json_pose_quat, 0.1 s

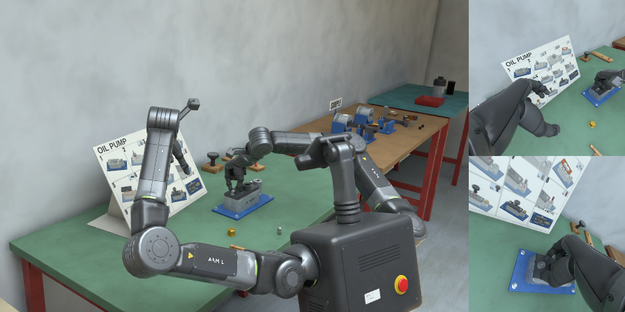R 595 54 86, 0 0 -100, 100 9 0, 11, tips 15 28 124, 15 64 125, 6 45 65, -10 43 58, -22 41 53. L 457 330 260, 8 -49 -87, -99 -17 1, 70, tips 15 -4 125, 24 -89 126, 6 -89 126, -10 -40 66, -22 -39 60. Base. Camera -636 844 714, 80 -51 -33, -52 -85 5
{"right": {"position": [0.595, 0.054, 0.086], "rotation": [0.002, 0.674, 0.739, -0.001], "gripper": 0.011, "thumb": [0.015, 0.028, 0.124], "index": [0.015, 0.064, 0.125], "middle": [0.006, 0.045, 0.065], "ring": [-0.010, 0.043, 0.058], "little": [-0.022, 0.041, 0.053]}, "left": {"position": [0.457, 0.330, 0.260], "rotation": [0.169, 0.739, -0.622, 0.197], "gripper": 0.070, "thumb": [0.015, -0.004, 0.125], "index": [0.024, -0.089, 0.126], "middle": [0.006, -0.089, 0.126], "ring": [-0.010, -0.040, 0.066], "little": [-0.022, -0.039, 0.060]}, "base": [0.000, 0.000, 0.000]}

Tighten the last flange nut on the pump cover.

{"right": {"position": [0.596, 0.055, 0.085], "rotation": [-0.002, 0.483, 0.876, 0.002], "index": [0.015, 0.065, 0.125], "middle": [0.006, 0.044, 0.070], "ring": [-0.010, 0.040, 0.063], "little": [-0.021, 0.039, 0.057]}, "left": {"position": [0.458, 0.331, 0.260], "ring": [-0.010, -0.041, 0.066], "little": [-0.021, -0.039, 0.059]}}
